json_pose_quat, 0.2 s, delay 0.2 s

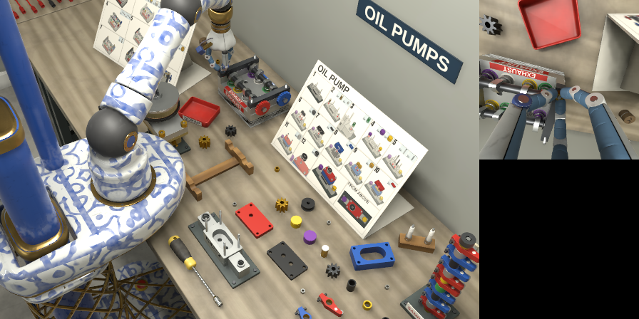R 552 325 115, 0 0 -100, 28 96 0, 7, tips 0 -12 147, 11 4 146, -8 7 146. Base. Camera -187 -869 1236, 38 55 -74, 83 -56 1
{"arm": {"position": [0.552, 0.325, 0.115], "rotation": [0.001, -0.142, -0.990, 0.002], "gripper": 0.007, "thumb": [0.000, -0.012, 0.147], "index": [0.011, 0.004, 0.146], "middle": [-0.008, 0.007, 0.146]}, "base": [0.000, 0.000, 0.000]}

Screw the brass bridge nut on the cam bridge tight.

{"arm": {"position": [0.551, 0.325, 0.115], "rotation": [0.001, -0.215, -0.977, 0.003], "gripper": 0.022, "thumb": [0.000, 0.013, 0.130], "index": [-0.019, -0.009, 0.122], "middle": [0.019, -0.013, 0.122]}}
